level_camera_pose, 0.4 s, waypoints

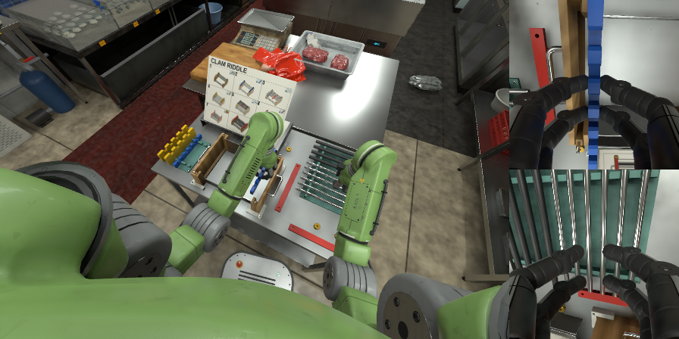R 333 638 322, 12 96 25, -42 27 -86, 18, tips 18 -17 146, 18 17 146, -18 17 146, -18 -17 146. L 29 631 355, -1 100 1, -89 -1 45, 7, tips 18 11 146, 18 -12 146, -18 -11 146, -18 11 146. Base. Head 13 60. Camera 785, 0 87 50, 100 0 0
R583660331512596525458527414018t500500500i500500500m500500500r500500500 L507658339499600501411499545007t500500500i500500500m500500500r500500500 B500500500 E500500

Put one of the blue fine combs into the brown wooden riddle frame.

R583660331512596525458527414017 L513663336500600500411500545000t500489495i500517492m500518491r500483492 E499499
